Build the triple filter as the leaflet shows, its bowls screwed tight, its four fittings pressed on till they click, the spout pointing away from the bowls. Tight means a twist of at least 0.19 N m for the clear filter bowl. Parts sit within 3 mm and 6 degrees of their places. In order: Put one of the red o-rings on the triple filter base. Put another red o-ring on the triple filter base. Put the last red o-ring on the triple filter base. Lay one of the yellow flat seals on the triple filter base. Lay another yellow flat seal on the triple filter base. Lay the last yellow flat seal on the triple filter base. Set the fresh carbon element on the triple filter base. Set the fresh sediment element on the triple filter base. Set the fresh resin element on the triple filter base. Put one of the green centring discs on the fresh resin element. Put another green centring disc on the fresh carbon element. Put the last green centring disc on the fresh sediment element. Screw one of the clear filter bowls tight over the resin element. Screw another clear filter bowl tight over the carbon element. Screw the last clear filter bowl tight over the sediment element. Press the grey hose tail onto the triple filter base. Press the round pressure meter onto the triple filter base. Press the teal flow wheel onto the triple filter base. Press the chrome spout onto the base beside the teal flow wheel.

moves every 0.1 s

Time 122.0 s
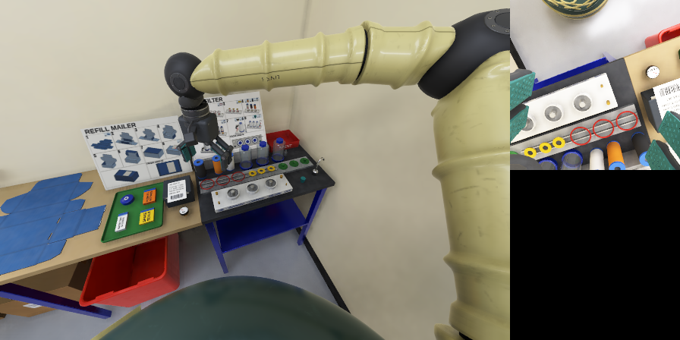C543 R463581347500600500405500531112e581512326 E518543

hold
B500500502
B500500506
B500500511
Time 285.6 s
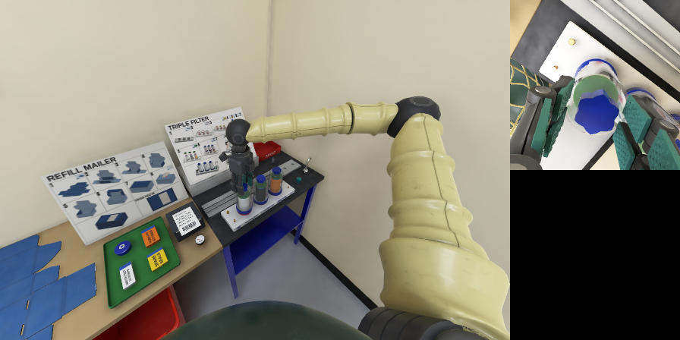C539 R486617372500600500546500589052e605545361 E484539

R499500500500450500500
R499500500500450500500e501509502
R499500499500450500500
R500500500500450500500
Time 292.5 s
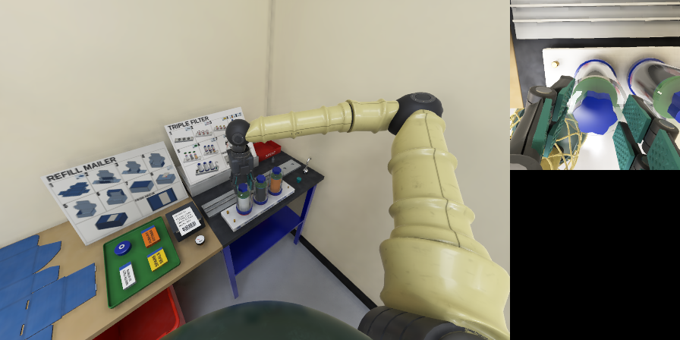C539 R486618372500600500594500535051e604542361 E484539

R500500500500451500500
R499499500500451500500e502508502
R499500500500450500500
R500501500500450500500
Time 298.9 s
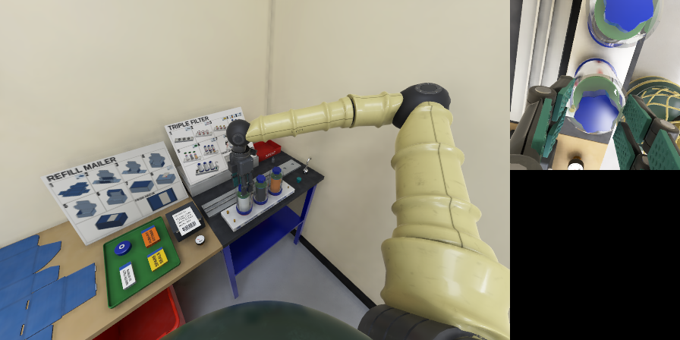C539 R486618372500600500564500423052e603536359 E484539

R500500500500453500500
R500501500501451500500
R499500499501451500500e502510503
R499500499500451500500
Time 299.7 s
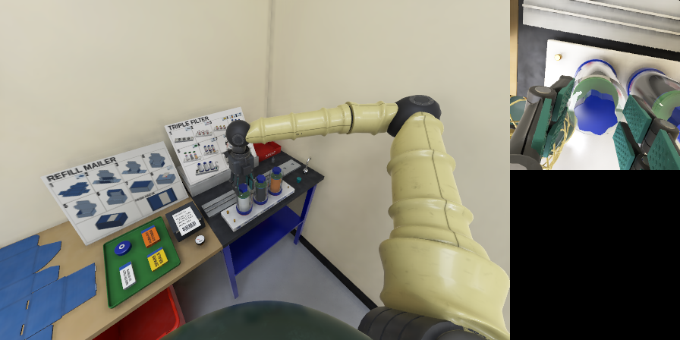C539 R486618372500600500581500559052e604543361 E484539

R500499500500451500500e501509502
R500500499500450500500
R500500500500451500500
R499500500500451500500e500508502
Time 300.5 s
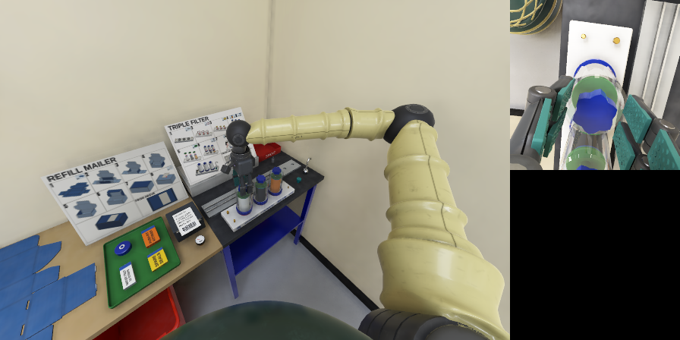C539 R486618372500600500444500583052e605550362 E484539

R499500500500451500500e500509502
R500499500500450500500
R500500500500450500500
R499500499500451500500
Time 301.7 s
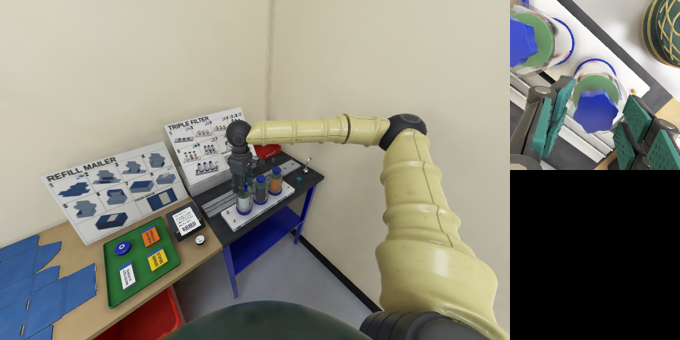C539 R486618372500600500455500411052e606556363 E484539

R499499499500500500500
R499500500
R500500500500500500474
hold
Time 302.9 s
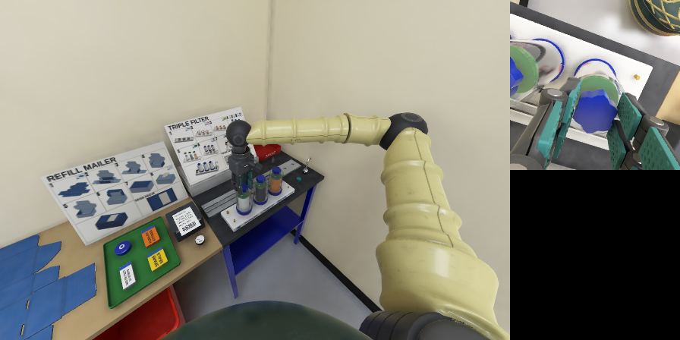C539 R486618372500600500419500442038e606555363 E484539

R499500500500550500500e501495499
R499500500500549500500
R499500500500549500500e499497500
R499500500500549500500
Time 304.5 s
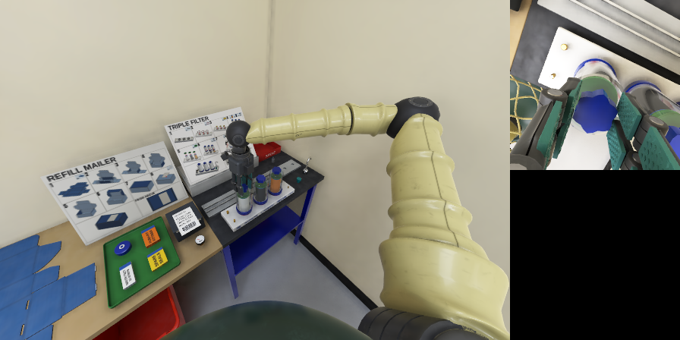C539 R486618372500600500575500566038e604544361 E484539

R499500500500550500500
R499500500500550500500
R499500500500549500500e499494499
R499500500500549500500
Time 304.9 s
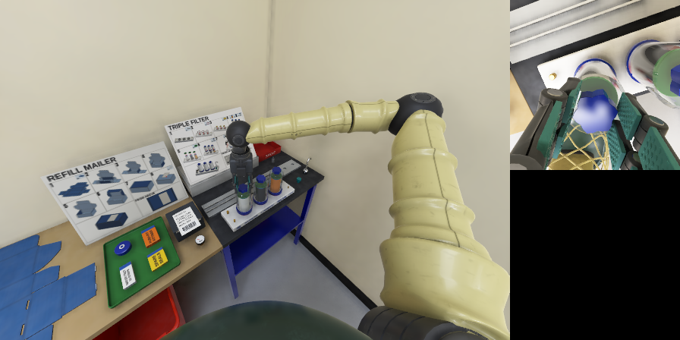C539 R486619372500600500600500495038e604541360 E484539

R499500500500550500500
R499500500500547500500e499492498
R499500500500541500500
R499500500500534500500
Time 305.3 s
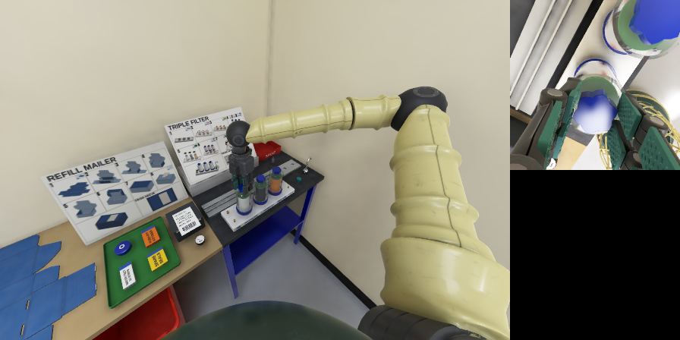C539 R486619372500600500575500434038e603538360 E484539

R499500500500526500500
R499500500500517500500e500500500
R499500500500509500500
hold
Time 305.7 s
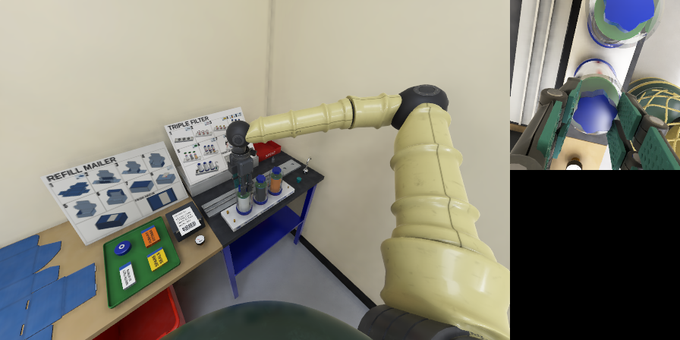C539 R486619372500600500560500420038e603537359 E484539

hold
R499500500500504500500
R499500500500506500500
R499500500500504500500
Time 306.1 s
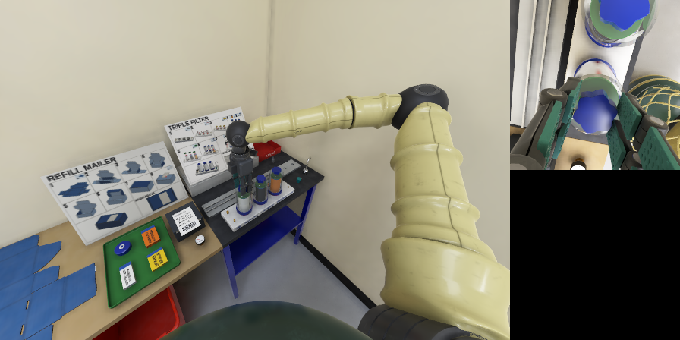C539 R486619372500600500556500417038e603536359 E484539

hold
hold
R499500500500504500500
R499500500500506500500
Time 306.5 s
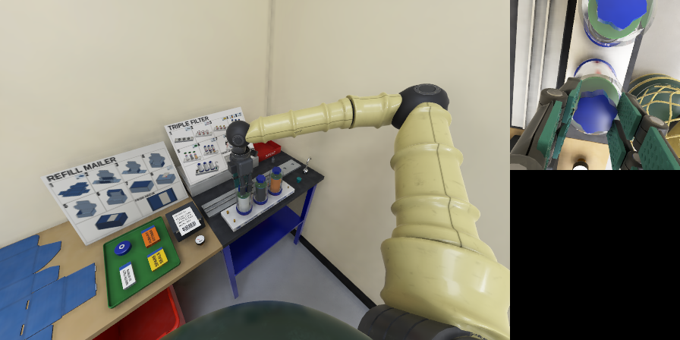C539 R486619372500600500554500416039e603536359 E484539

hold
hold
R499500500500503500515
R499500500500503500513
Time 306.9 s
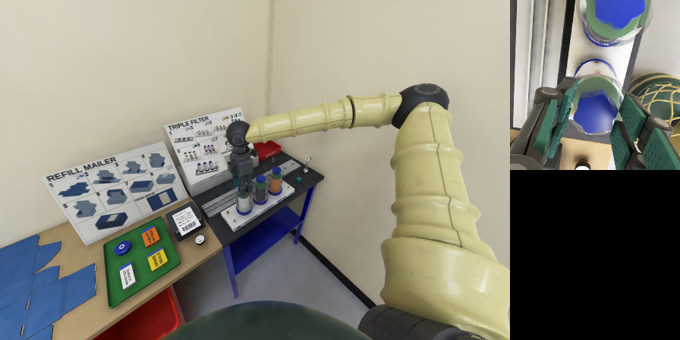C539 R486619372500600500552500415053e603536359 E484539

hold
hold
R500497500500499500500
R500481502500490500500
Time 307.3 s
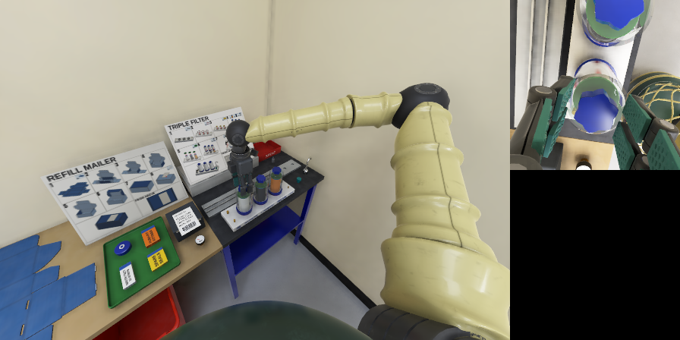C539 R486617372500600500554500416052e603536359 E484539

R501465505500480500500
R504456511500470500500e508493494
R508457520500463500500e509498495
R512469531500461500500e508503497
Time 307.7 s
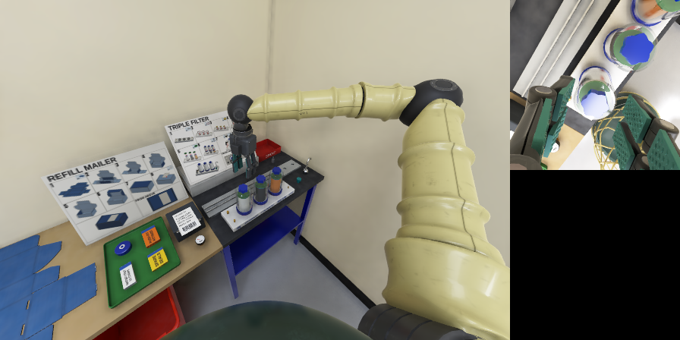C539 R488599380500600500587500450052e606533357 E484539

R515482538500461500482e507508499
R517493544500461500500e506512501
R518503547500463499500e504515503
R518511549501465499500e502517505
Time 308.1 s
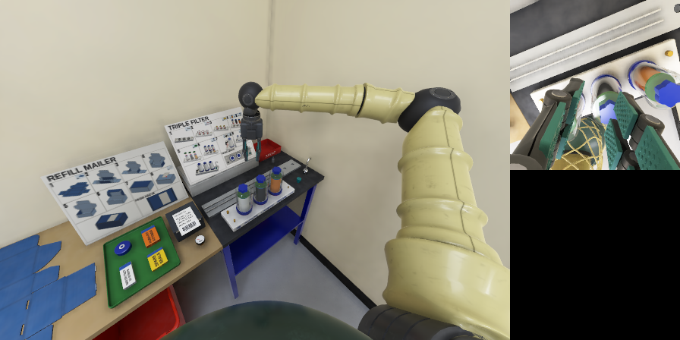C539 R496597399500600499600500507034e608537357 E484539

R518517548501467500500
R518521547501469500500
R518523545501471500500
R517525544501472500500
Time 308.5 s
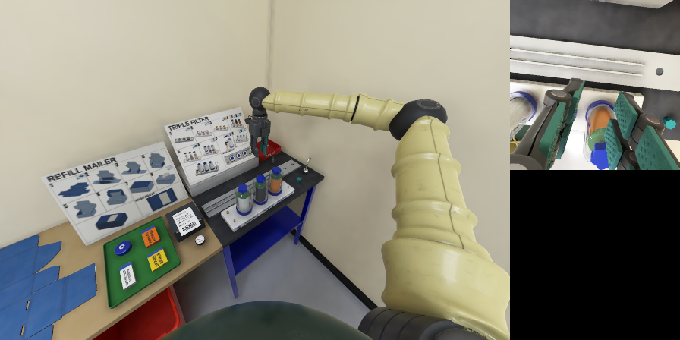C539 R504606420500600499586501551034e608545359 E484539

R516527543501473500500
R516528543501473500500
R516529543501473500500e492521508
R516530542501473500500
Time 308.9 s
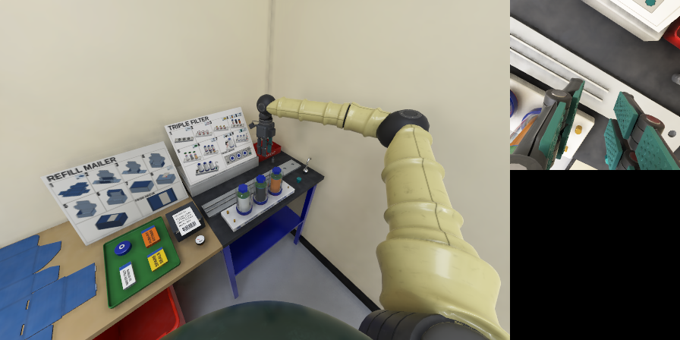C539 R511618439500600499558501582034e605553363 E484539

R516531541502472500500
R515531541502471500500
R515532540501470499500
R515533540501467499500
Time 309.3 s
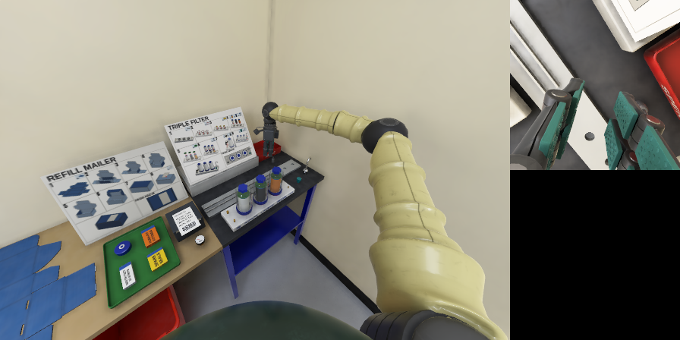C539 R518632457500600498515501599034e598561367 E484539

R515534539502463500500
R513530534502461500500
R511525528502460500500
R506517519501464500500
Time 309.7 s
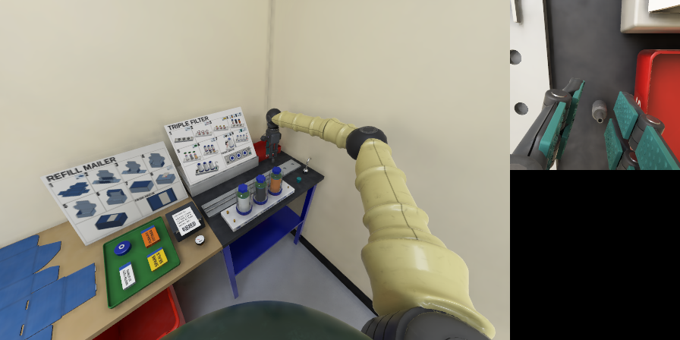C539 R523643470500600499463501593034e589569371 E484539

R503509510501471499500
R500503503501482499500
R499501500501493500500
hold
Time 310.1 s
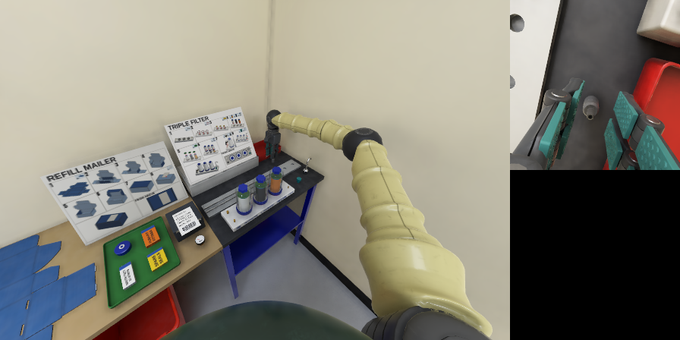C539 R524646473500600500438500579034e587571372 E484539

hold
R500512500
R501524500
R500527499
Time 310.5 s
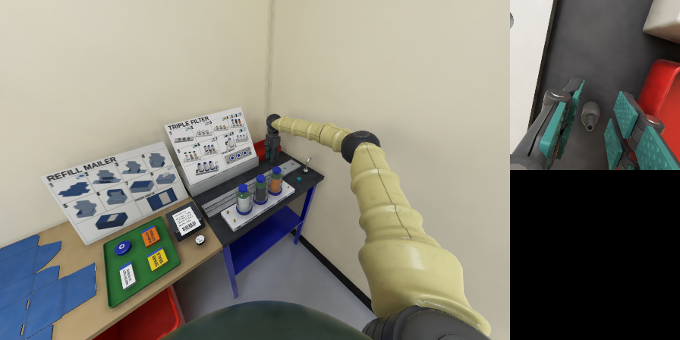C539 R524653473500600500438500579034e587574372 E484539

R500520500
R500511499
hold
hold
R500500500500500500475
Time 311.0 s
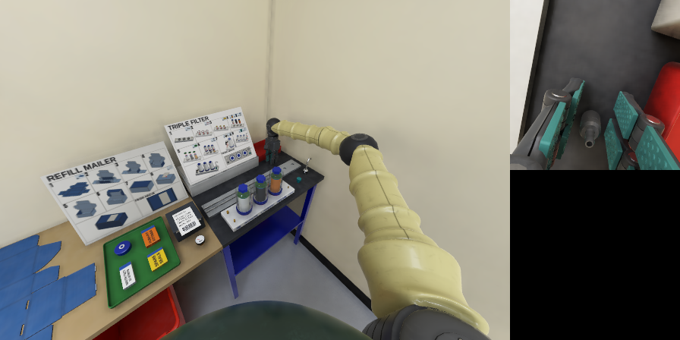C539 R524657473500600500438500579034e586576372 E484539

hold
hold
hold
hold
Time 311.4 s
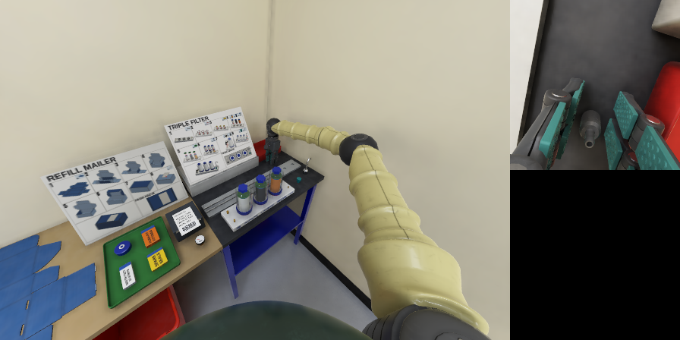C539 R524657473500600500438500579031e586577372 E484539

hold
hold
hold
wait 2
R495481500
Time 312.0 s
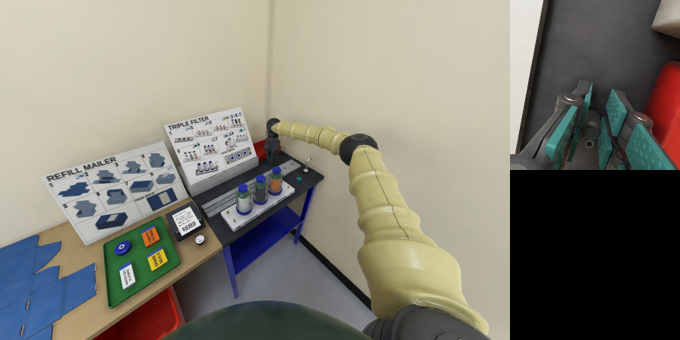C539 R524657473500600500438500579018e586576372 E484539

R490463499e499485500
R483453494500499500500e499483500
R478455488500498500500e500481499
R474457482500498499500
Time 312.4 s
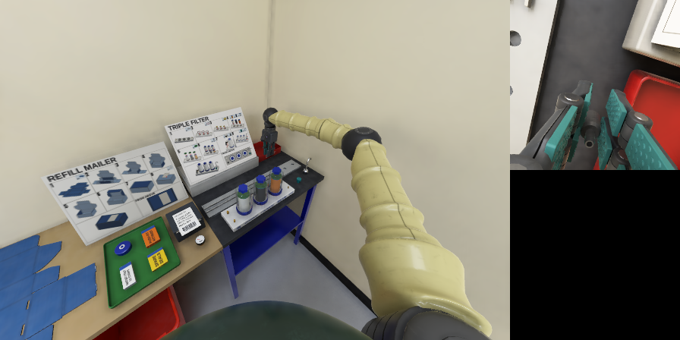C539 R518639470500600501437499578018e587569372 E484539

R471462476500498500500
R469469470499498500500
R468475465499498500500
R467481461
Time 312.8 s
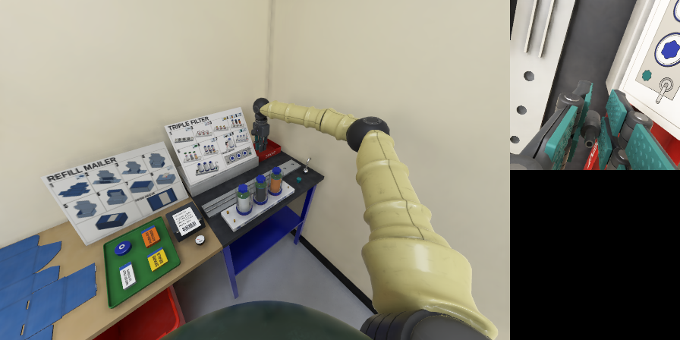C539 R505625458500600501435500576018e588561371 E484539

R467485459499499500500
R468491457499498500500
R468494455
R469498455499499501500
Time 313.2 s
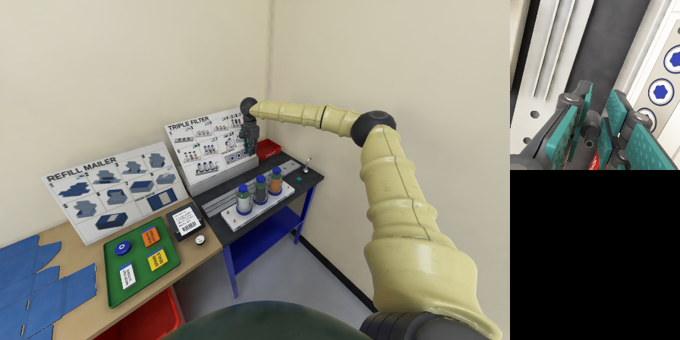C539 R491620439501600501433500575018e589556370 E484539

R470500454499499501500e500501500
R472503453499498500500
R473505452
R474507451499499500500
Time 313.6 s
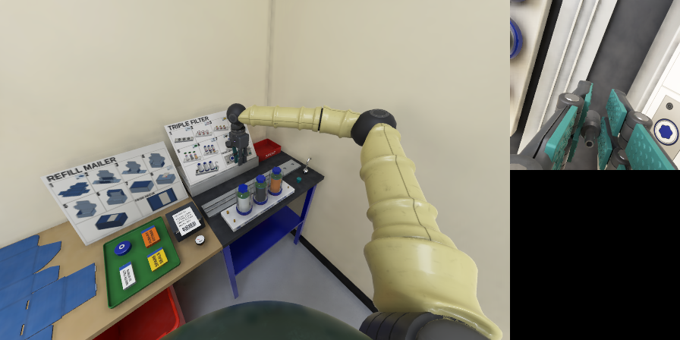C539 R478621419501600501432499573018e588555370 E484539

R475508451499498501500
R477510451
R480512451499499500500
R482514450499498500500e492505503
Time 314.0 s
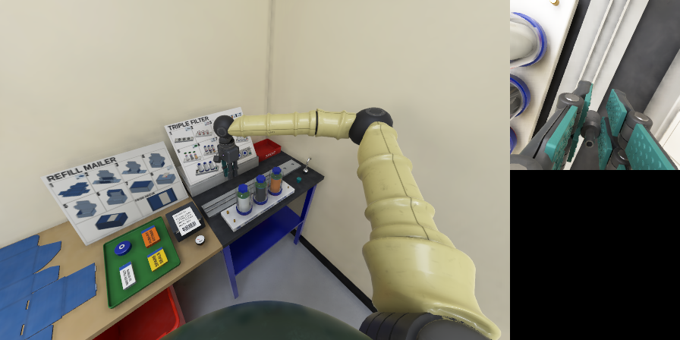C539 R469625397500600501430499572018e585554370 E484539

R484515450e493506503
R488517449499498500500e493506503
R492517450e493507503
R498519450499498500500
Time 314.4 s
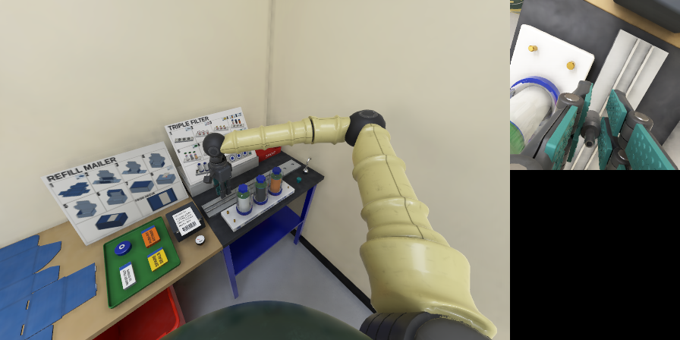C539 R463633375500600501429499570018e582557372 E484539

R505520451
R515520456499498500500
R522519463499498500500
R522514476e520511496
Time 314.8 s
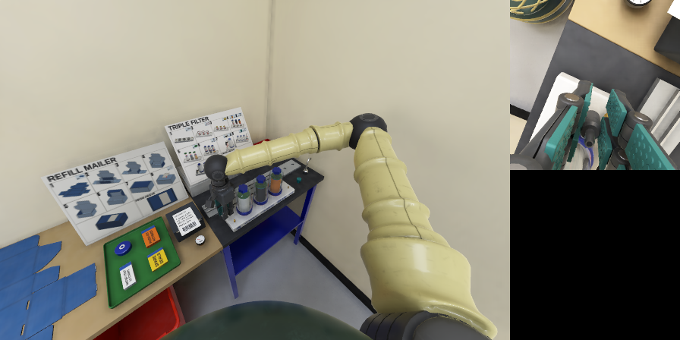C539 R469641356500600501426500568018e586559371 E484539

R518508486499499500500e518509496
R510504494e510503497
hold
hold
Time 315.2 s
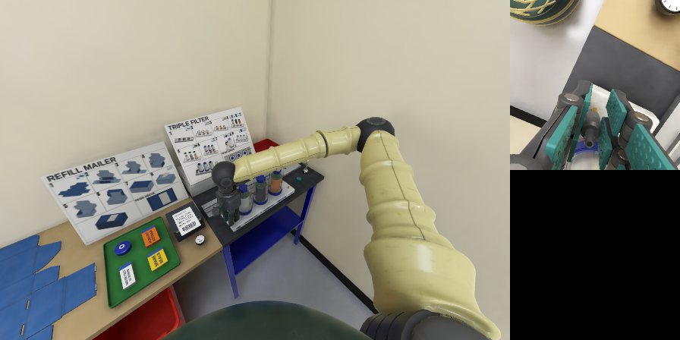C539 R474643352500600500426500567018e591561370 E484539

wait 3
R500500500
hold
hold
R500501500
R499502501
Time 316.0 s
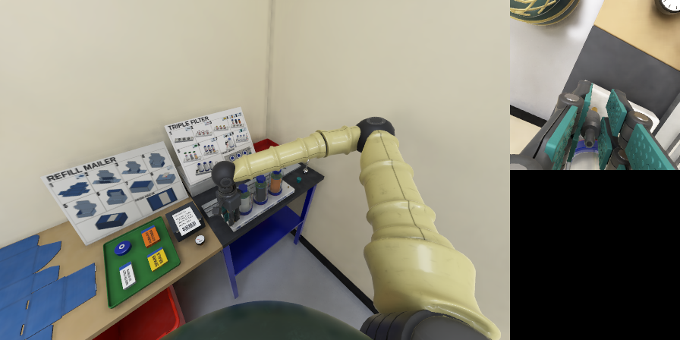C539 R474644352500600500426500567018e591561370 E484539

R498504501
R498504502
R499504501
R499505500
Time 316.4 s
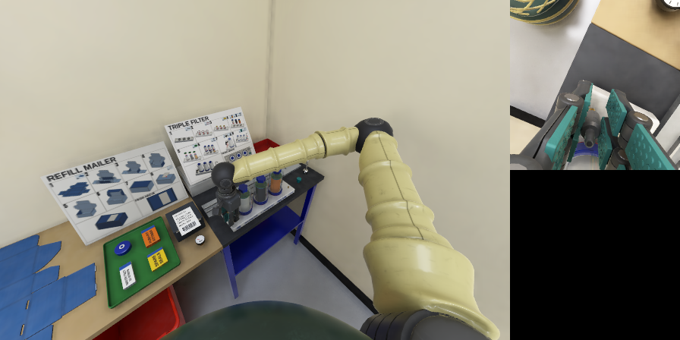C539 R474645353500600500426500567018e590562370 E484539

R499505500
R500505500
R500505500
R500505500
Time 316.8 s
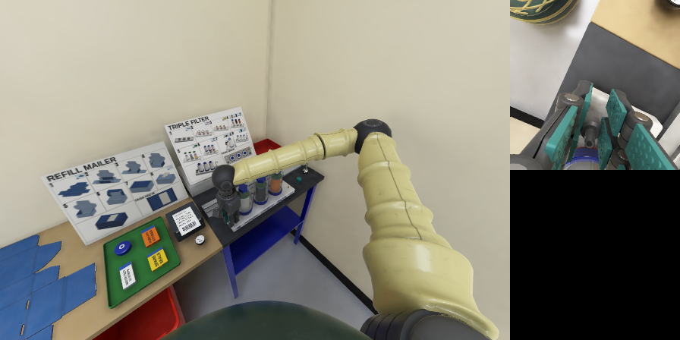C539 R474648353500600500426500567018e590563370 E484539

R500505500
R500506499
R500505499
R500506499
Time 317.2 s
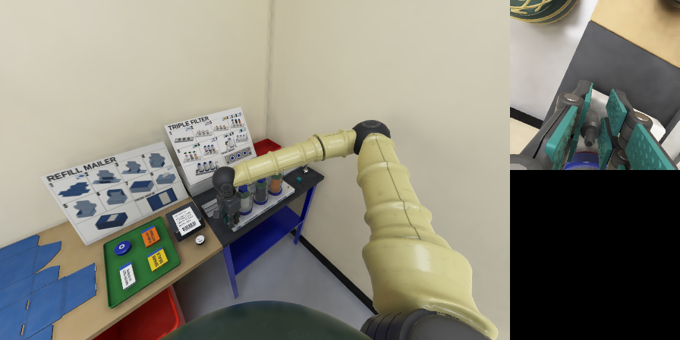C539 R473650353500600500426500567018e589564371 E484539

R500507499
R500500500
hold
hold
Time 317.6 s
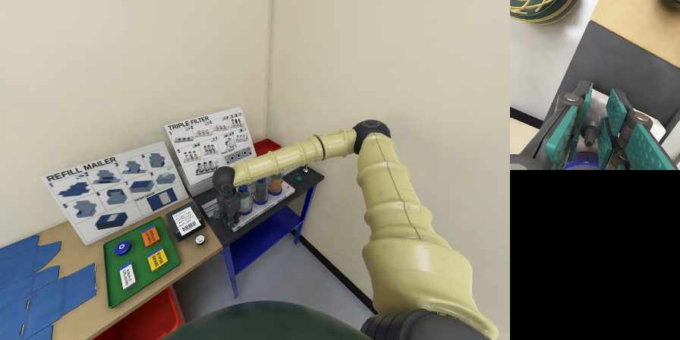C539 R474649353500600500426500567018e589564371 E484539

hold
hold
hold
R500500499500500500514
R500500499500500500512
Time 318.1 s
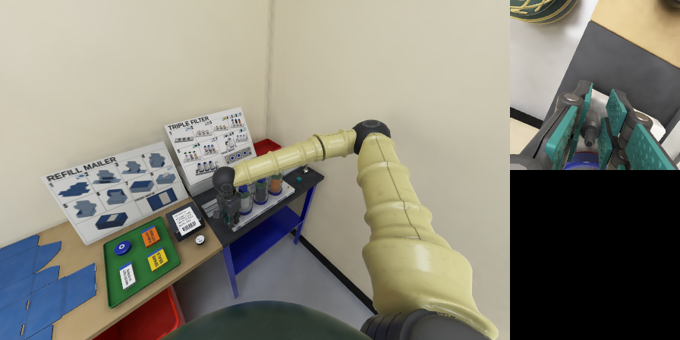C539 R474650353500600500426500567023e589564371 E484539

hold
hold
R499495500
R499479500
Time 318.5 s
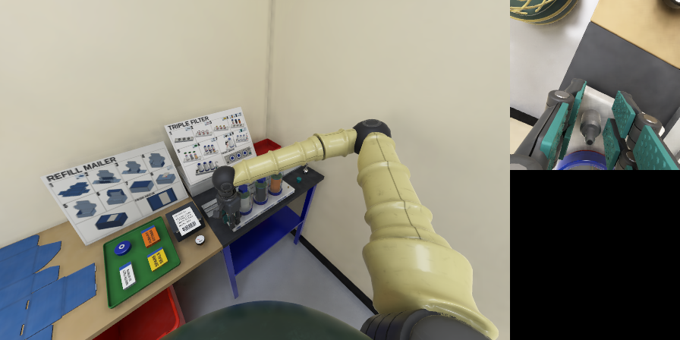C539 R473648353500600500426500567030e589563370 E484539

R498466498500495500500
R492464493500478500500e494482499
R482470487500463500500e482486503
R471480479500458500500e466491507
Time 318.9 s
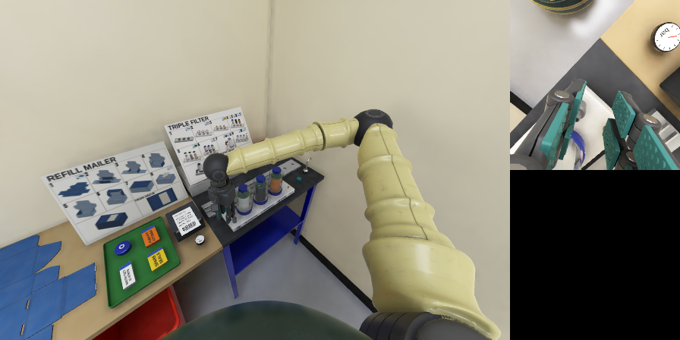C539 R470634350500600500409500541030e586556371 E484539

R463490473500457500522e456496510
R459500470500457500500e450503511
R461509471500458500500e448507509
R468520475500457500500e456512507
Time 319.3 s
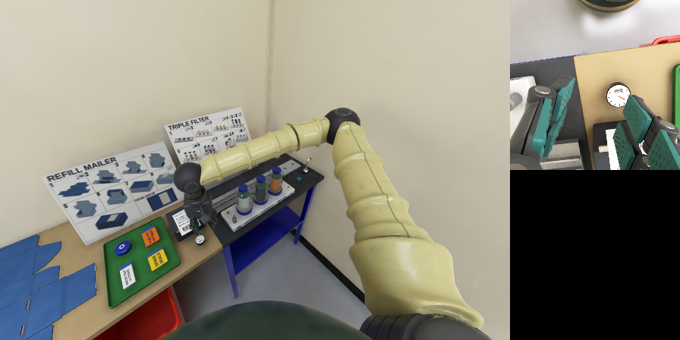C539 R451635336500600500405500468052e565556375 E484539

R477526482500461500500e467516505
R489529491500475500500e483520504
R497528497500488501500
R500518500500495501500
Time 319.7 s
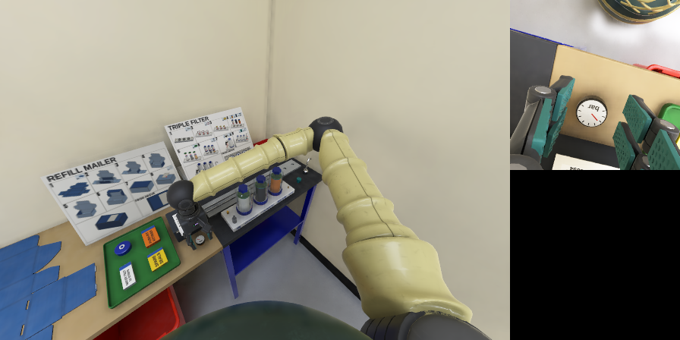C539 R447647332500600500421500439052e556564377 E484539

R501508500
R500502500
hold
R500500500
hold
